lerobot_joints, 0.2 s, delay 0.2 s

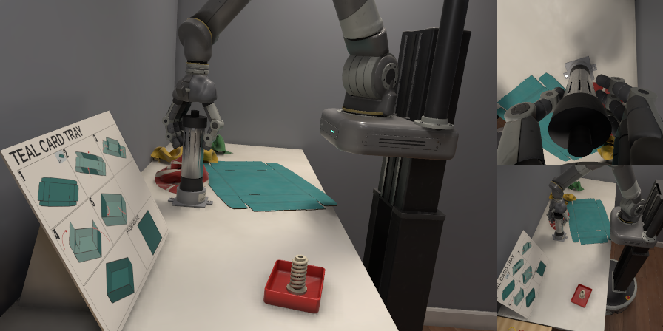R joints -36 27 -41 119 13 50 -11, 519 4 176, 0 0 -100, 92 -40 0, 54, tips 0 -40 176, 30 36 178, 0 37 178, -30 36 178. Torso joints 879. Camera 456 1182 405, -8 -97 -24, -100 6 8
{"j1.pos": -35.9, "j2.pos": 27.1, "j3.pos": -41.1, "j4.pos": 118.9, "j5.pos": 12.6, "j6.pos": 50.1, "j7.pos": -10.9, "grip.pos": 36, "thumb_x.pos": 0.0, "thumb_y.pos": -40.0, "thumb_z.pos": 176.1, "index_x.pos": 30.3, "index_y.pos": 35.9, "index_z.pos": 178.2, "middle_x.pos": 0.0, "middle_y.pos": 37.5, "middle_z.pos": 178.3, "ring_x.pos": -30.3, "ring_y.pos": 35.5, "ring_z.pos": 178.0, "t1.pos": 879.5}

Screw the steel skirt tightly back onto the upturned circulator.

{"j1.pos": -36.1, "j2.pos": 27.1, "j3.pos": -41.3, "j4.pos": 119.0, "j5.pos": 12.7, "j6.pos": 50.0, "j7.pos": -10.4, "grip.pos": 36, "thumb_x.pos": 0.0, "thumb_y.pos": -41.2, "thumb_z.pos": 175.5, "index_x.pos": 30.3, "index_y.pos": 28.0, "index_z.pos": 178.1, "middle_x.pos": 0.0, "middle_y.pos": 36.5, "middle_z.pos": 178.2, "ring_x.pos": -30.3, "ring_y.pos": 27.6, "ring_z.pos": 177.9, "t1.pos": 879.5}
